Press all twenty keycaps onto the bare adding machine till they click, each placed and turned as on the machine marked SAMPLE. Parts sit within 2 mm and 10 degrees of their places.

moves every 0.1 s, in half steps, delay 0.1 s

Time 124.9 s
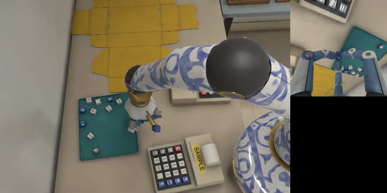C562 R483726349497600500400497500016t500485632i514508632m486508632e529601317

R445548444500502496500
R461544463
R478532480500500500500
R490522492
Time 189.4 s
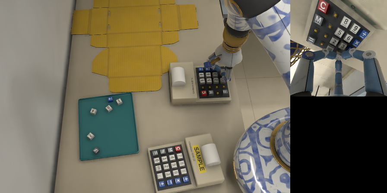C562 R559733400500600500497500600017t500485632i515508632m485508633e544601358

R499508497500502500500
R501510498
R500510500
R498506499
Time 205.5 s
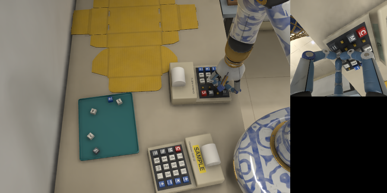C562 R558733387500600500448500586016t500483632i513507632m486508632e552595358

R450442480498482499500
R419446470499472497500
R398456464499466497500
R389468460496464499500
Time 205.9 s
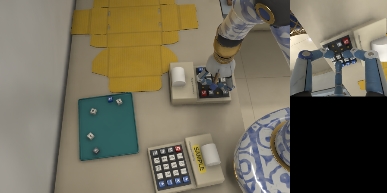C562 R545721382501600500435501576025t500480632i518510632m483510633e549588342

R385478459496462499500
R385488459496462499500
R384494456498464499500e461522458
R385498459498464499500e458526464
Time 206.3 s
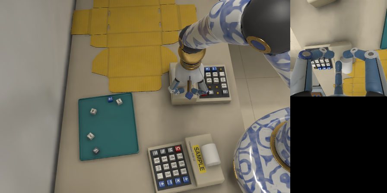C562 R520717373503600498417504555025t500479632i518510633m482510633e542589330

R387500459497464501500e459532473
R385506459496464500500e459536479
R386510457496464500500
R387512459497464501500
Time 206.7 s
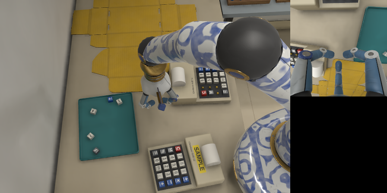C562 R495718364505600497405506531025t500479632i518510633m482510633e533597323

R387516459497464501500
R389520460495464502500
R387524459495464502500
R388528462497464503500
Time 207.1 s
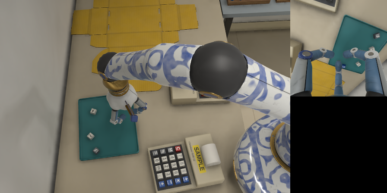C562 R471721355507600496400507503025t500479632i518510633m482510633e523609321

R392534463497464503500
R397542466495464502500
R415546470495466502500
R437548479497472503500
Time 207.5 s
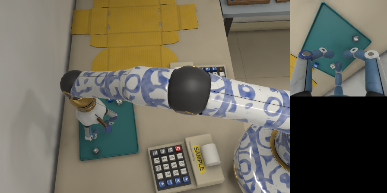C562 R448729347509599495403508476025t500479632i518510633m482510633e513629323

R461542489497480503500
R480530496497488503500
R493518502499494504500
hold
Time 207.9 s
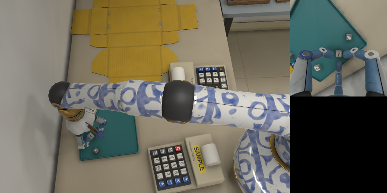C562 R441737344510599495407507463025t500479632i518510633m482510633e509647326

R499502502
hold
hold
R499506502
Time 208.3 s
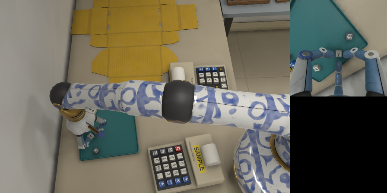C562 R441738344509599495407506463025t500479632i518510633m482510633e509647326

R499514504
R499518504
R499518502
R500516500
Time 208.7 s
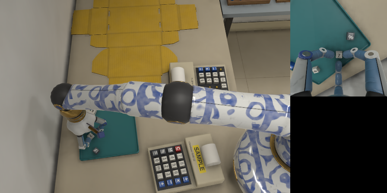C562 R441741345509599495407506463025t500479632i518510633m482510633e509650327

R498512499
hold
hold
hold
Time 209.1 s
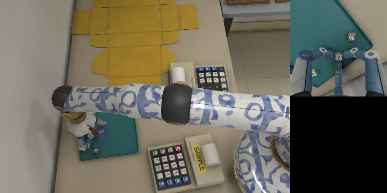C562 R440743345509599495407506463025t500479632i518510633m482510633e509653328

Rt500506500i496498500m505497500
hold
Ri496498500
Rt500499500i500499500m505497499
Rt500500499i499499499m502499499
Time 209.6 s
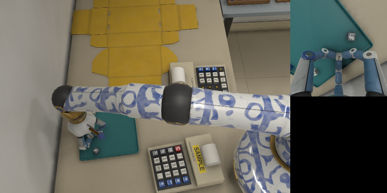C562 R440743345508599495407506463017t500484633i515509633m486508633e509652328

Rt500502498i496497497m504498497
R502494501i495498497
R502482501t500503498m503498498
R507462503502506501500
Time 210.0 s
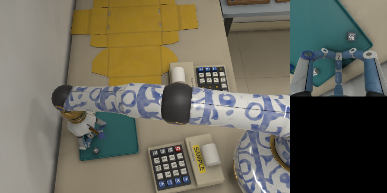C562 R441742345509599495407506463017t500483632i515509633m487507633e509652327

R521444506502518501500
R545434518504536501500e521388474
R574430531503554503500e534368473
R597432538503566503500t500504498i495496497m504498497e546370475
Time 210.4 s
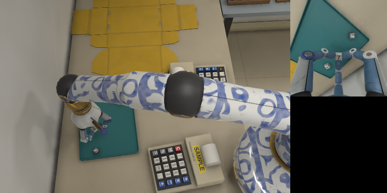C562 R447730348506600495402505482017t500483632i515509633m487507633e511635324

R609438545504570501500
R613448547504570501500i494496496m505497497
R616456550501570503500
R616462550499570502500
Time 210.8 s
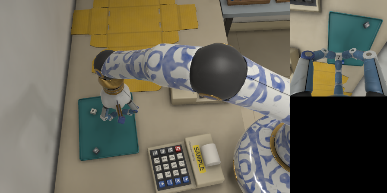C562 R471718357499600496406500533017t500483632i515509633m487507633e523609320

R618468549499570502500
R618476549499570504500
R621482552497570503500e549456513
R621490552495570502500e542466519
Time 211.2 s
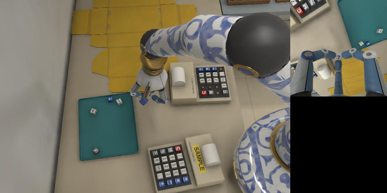C562 R496711368493600497435498576017t500483633i515509633m487507633e536594322

R619500552494570504500e538472528
R619512552494570504500
R616526550494568504500
R606546547492570503500
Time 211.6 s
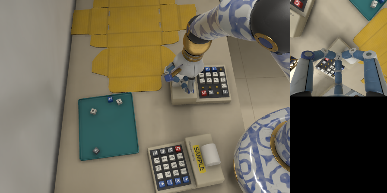C562 R522712379487599498482500598017t500483633i515509633m487507633e545587329

R588566539491570505500
R562574527491564505500
R537568515492554503500
R517554505494540504500
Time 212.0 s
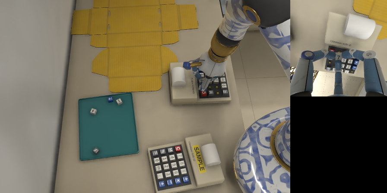C562 R538726386482598499531507595016t500483633i515508633m487507633e545592345

R508536501497524503500
R502518501499510502500
R500506500500504500500i495496497m504498498
Rt500503498i496497497m503499498
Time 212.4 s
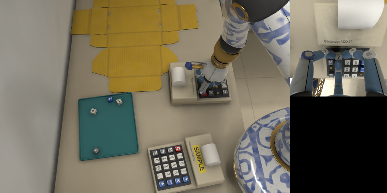C562 R540733386480598499546510588016t500484632i515508633m487507633e543598353

hold
hold
R499500504
R497504503500502500500
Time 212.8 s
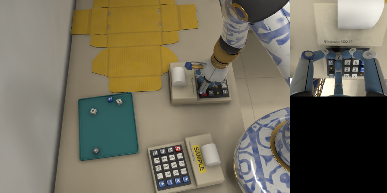C562 R540733386481598499546510588016t500484632i515508633m487507633e543598353

R499510502
R499512502
R500510500
R500506500
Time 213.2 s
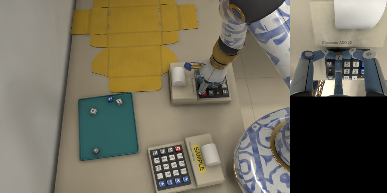C562 R540735387481598499547510588016t500484632i515508633m487507633e542599354

R500502500
hold
hold
Rt500501499i498498498m501499499
Rt500501500i500499500m501500500
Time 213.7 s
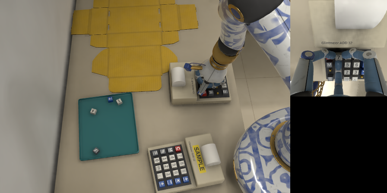C562 R540736387481598499547510588016t500484632i515508633m487507632e542600354

Rt500499500i501501500m499501500
Rt500498500i502501500m498501500
Rt500497500i503502500m497501500
Rt500498500i502501500m498501500
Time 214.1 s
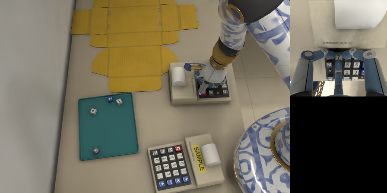C562 R540736387481598499547510588018t500483632i516509633m486507632e542600354

hold
hold
R500496500
R500490500
R500490500i499500500m499501500
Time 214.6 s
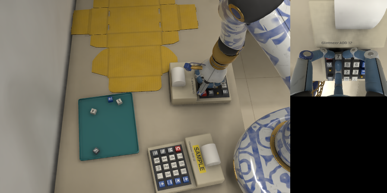C562 R540735387481598499547510588022t500481632i518510632m485508632e542600354

hold
R500498500m499501500
Rm499501500
hold
R499500497500500494500t500505500i496498500m504498500
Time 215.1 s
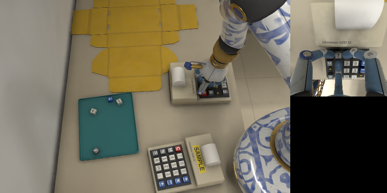C562 R540734387481598499547510588023t500480632i517509632m483509632e543599353

R497500497500498483500
R497500497501498477500t500505500i496498500m504498500
R498502499501500475500t500504500i496498500m504498500
R497506501502500479500t500504500i496498500m504498500
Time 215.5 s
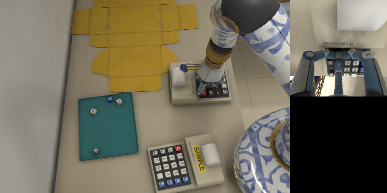C562 R540734386493600500547504588013t500486632i513508632m487507633e538600348

R497508501t500504500i496497500m504498500
R500510500t500501499i498498498m503498498
Rt500503498i495497497m505497497
Rt500503498i495497497m505497497
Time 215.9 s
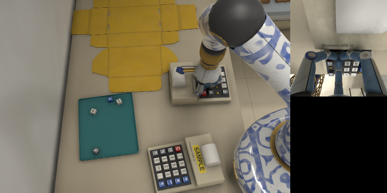C562 R540736387500600500547500588005t500490632i509505631m491505632e533603344

R500502500
hold
R500500500t500502499
R500490500t500499500i499501499m500500499
R498476499t500493501i505504501m494503501
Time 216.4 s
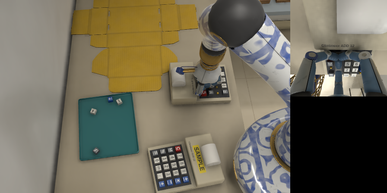C562 R540736386500600500547500588000t500491631i507503631m493504631e533603344

R493454495t500489502i510507502m490506502
R484436491500502500500i510506502m490506502e508470443
R460426476498504499500
R432426460499506497500t500498500
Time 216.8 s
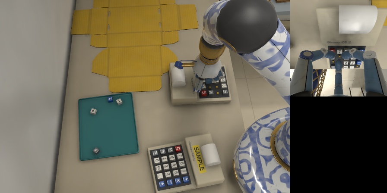C562 R537724385500600500548500588021t500481633i516509632m484509632e535598337

R413442448501506498500
R401462441500504500500
R396482437498504499500
R394494436498506499500
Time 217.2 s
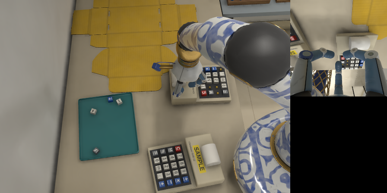C562 R518713374500600501551499586025t500480633i518510633m482510633e535594318

R392504436499506502500
R392512436499506502500e469540449
R395518439499506502500
R395524439499506502500
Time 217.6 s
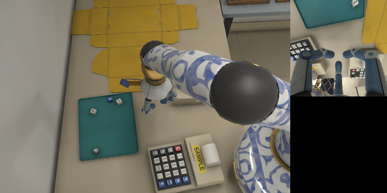C562 R494715360501600501555499583025t500480633i518510633m482510633e529601306

R397528440499504502500
R397532440499504502500
R396538442499506502500
R398542442499506502500
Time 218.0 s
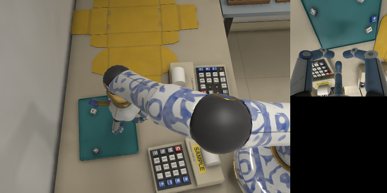C562 R472721347502600501559498581025t500480633i518510633m482510633e522613299

R406544445499506504500
R413548448499504504500e472578495
R427546460500504504500
R446542472500504504500
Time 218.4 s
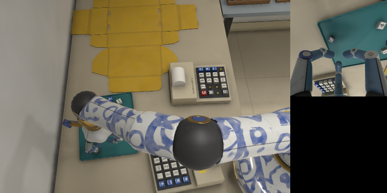C562 R452731335502600501562498579025t500480633i518510633m482510633e515630297

R467532485
R485522494499502502500
R494512498
hold
